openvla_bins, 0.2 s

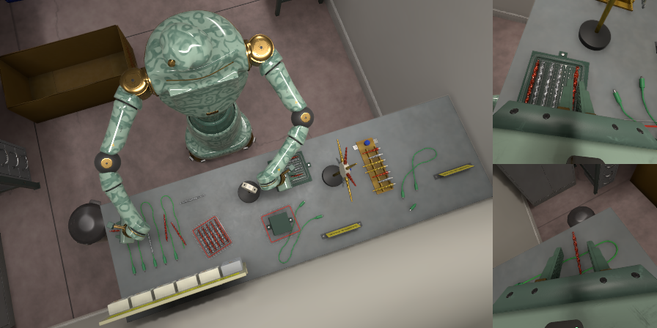R -570 295 1345, -68 17 72, -3 -98 20, 46. L 220 58 1400, 64 -3 77, 28 94 -19, 8. Base. Camera 1463, 1 -19 -98

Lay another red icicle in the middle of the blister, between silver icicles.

124 130 137 128 128 128 72 132 128 136 128 128 128 13 128 128 128
